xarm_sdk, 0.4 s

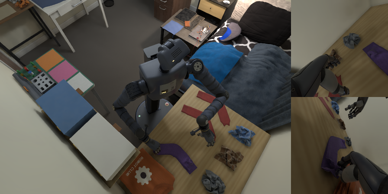R 421 -231 21, 40 -13 -91, 61 78 16, 0, tips 17 45 122, 22 59 126, 4 56 124, -13 54 122, -28 56 109. L 517 119 122, 0 0 -100, -97 -26 0, 80, tips 15 1 125, 21 -94 126, 4 -94 125, -13 -94 122, -28 -94 107. Base. Camera 553 -333 1310, -41 15 -90, 41 91 -3
right.set_servo_cartesian([421.5, -230.9, 20.7, 170.2, 22.9, 138.0])
right.set_gripper_position(0)
right.move_thumb(16.5, 45.2, 121.7)
right.move_index(22.0, 59.4, 125.6)
right.move_middle(4.2, 56.4, 124.5)
right.move_ring(-12.6, 54.2, 121.9)
right.move_little(-27.6, 56.2, 109.2)
left.set_servo_cartesian([517.0, 118.8, 121.6, 179.7, 0.0, -75.0])
left.set_gripper_position(709)
left.move_thumb(14.7, 1.2, 124.8)
left.move_index(21.1, -93.9, 125.8)
left.move_middle(4.1, -93.9, 125.4)
left.move_ring(-12.6, -94.4, 121.9)
left.move_little(-27.8, -94.1, 107.4)
base.move(0.0, 0.0, 0.0)

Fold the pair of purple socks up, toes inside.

right.set_servo_cartesian([432.5, -211.9, 47.4, 178.2, 21.1, 141.0])
right.move_thumb(16.4, 53.8, 118.9)
right.move_index(20.7, 50.3, 122.6)
right.move_middle(4.2, 53.3, 123.7)
right.move_ring(-12.6, 53.7, 121.9)
right.move_little(-27.6, 55.7, 109.2)
left.set_servo_cartesian([516.9, 118.6, 121.8, 179.7, 0.0, -75.0])
left.set_gripper_position(707)
left.move_thumb(14.7, 1.1, 124.8)
left.move_index(21.1, -93.2, 125.8)
left.move_middle(4.1, -93.3, 125.4)
left.move_ring(-12.5, -94.2, 121.9)
left.move_little(-28.1, -95.8, 107.2)
base.move(0.1, 0.0, 0.0)
